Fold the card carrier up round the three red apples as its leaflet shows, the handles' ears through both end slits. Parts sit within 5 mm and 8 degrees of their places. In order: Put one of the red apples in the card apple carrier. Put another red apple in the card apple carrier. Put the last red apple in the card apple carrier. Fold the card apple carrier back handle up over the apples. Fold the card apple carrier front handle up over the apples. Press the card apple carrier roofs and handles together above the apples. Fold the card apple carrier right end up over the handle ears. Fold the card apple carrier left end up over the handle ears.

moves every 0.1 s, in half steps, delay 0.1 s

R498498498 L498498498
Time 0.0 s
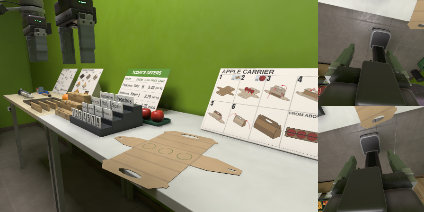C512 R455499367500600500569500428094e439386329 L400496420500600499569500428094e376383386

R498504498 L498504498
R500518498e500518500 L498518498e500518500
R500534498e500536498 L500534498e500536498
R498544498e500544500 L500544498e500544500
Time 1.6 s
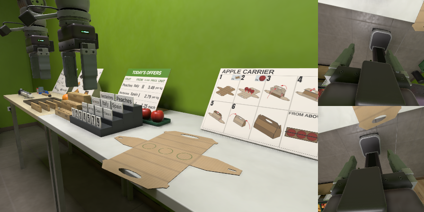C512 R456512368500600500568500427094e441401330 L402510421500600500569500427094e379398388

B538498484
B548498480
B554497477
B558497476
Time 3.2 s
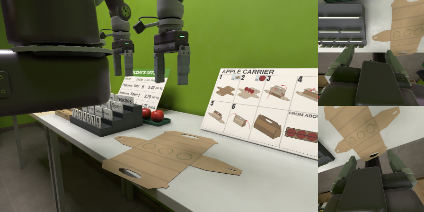C512 R509513390500600500555500417094e487401355 L464511451500600499556500417094e435397422

hold
hold
hold
R507498485502494500500 L501498514500504500500
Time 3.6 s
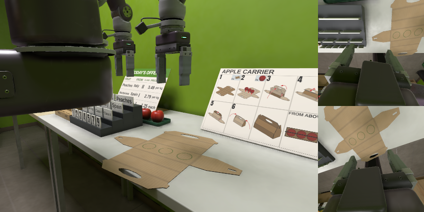C512 R510513390500600500555500417094e487401355 L465511451500600499556500417094e435398422

R519500473502486498500 L509502538500510500500
R534500460502476498500 L518506568500516498500
R544498447503468496500 L522512592502522498483
R548498442505466497500 L522518600502524498500
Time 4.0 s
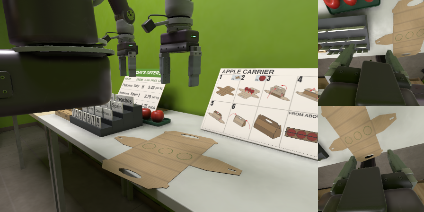C512 R517513382501600502569501428094e490400350 L468513466500600499545499411077e439402432

R548498442505466497500 L518522599502526498500
R548498440503466496500 L514528600504526499500
R548498438503464496500 L512536598504524499500
R548498440503464496500 L509542595502524498500
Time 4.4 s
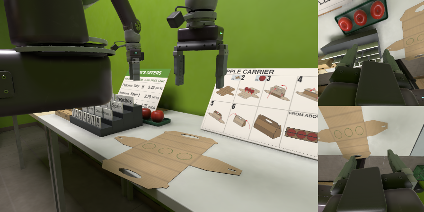C512 R528513369501600507586503449094e494399342 L472519488501600499527499404077e444413447

R548498440503466496500 L503550592503526496500
R548500440503466496500 L498560585505526497500
R548500440503466496500 L492568578505526497500
R548498440503466496500 L484576566504524499500
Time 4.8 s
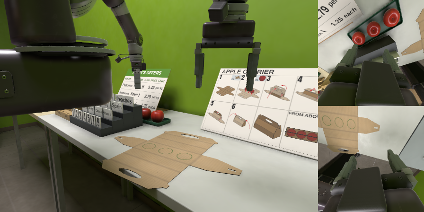C512 R537513358500599510595503470094e498400338 L472531505502600499510498401077e446424459

R546498439503466496500 L480580555504524499500
R546500439503466496500 L480568539503520496500
R544500441503468496500 L484548521502514498500
R535498454501476496500 L490524508
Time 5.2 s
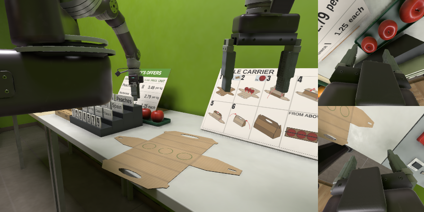C512 R548513345499599514600502496094e504402331 L468547516504600498494498400077e445441469

R522500470500484498500
R509500483500492498500 L498498498502500498500
R503498494
hold
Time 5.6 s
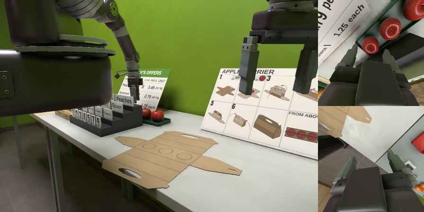C512 R552513340499599514600500507094e508403328 L467549517504600499492500400077e445443470

hold
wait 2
L498498498
hold
R497498495 L498496498
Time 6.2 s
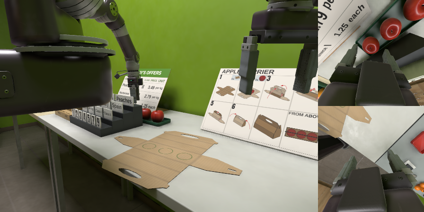C512 R552513340499599514600500507094e507403328 L467549517504600500492500400077e445443470

L498496498
hold
L498498498
hold
L498500498
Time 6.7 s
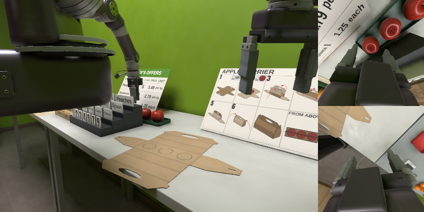C512 R552513340499599514600500507094e507403328 L467548516504600500492500400077e445443470

L493508497
L487518495
L486530497
L488540498
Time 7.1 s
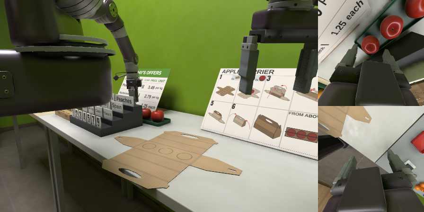C512 R552513340499599514600500507094e507403328 L465553516504600499492500400077e444446471

L493542497
L496538497
L498528498
L500518498
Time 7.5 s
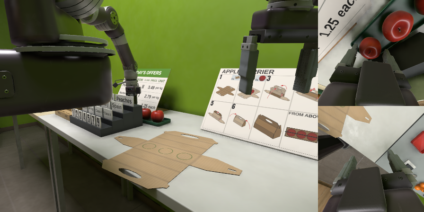C512 R552513340499599514600500507094e507403328 L465561516504600499492500400077e444452473

L500508498
hold
hold
L498498500500500500497
hold
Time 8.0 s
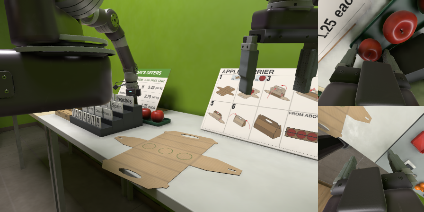C512 R552513340499599514600500507094e507403328 L465563516504600499492500400076e444454473

L498498498500500500497
hold
L498498498502500500497
hold
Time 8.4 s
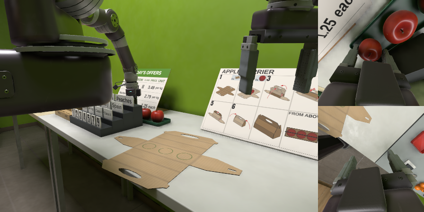C512 R552513340499599514600500507094e507403328 L465563516504600499492500400068e444453473

L500498498500500500497
hold
L498498500500500500497
hold
